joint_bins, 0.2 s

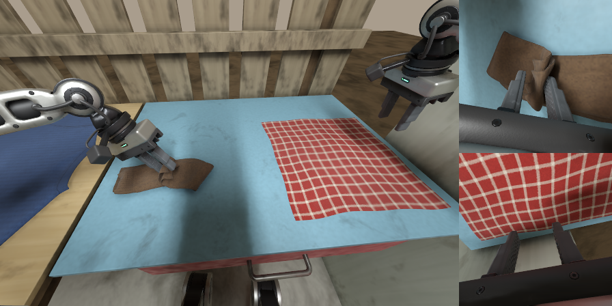R joints 107 58 -96 86 -95 104 -71, 483 -393 276, 3 -24 -97, 99 12 0, 46. L joints 90 69 -93 120 -72 67 -135, 369 183 187, -2 -47 -88, 3 88 -47, 28. Torso joints 288. Base. Head 3 46. Camera 120 4 504, 69 4 -72, 5 -100 0

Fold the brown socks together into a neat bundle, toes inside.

128 128 128 128 128 128 128 108 139 137 135 128 135 147 130 65 128 128 128 128 128 128
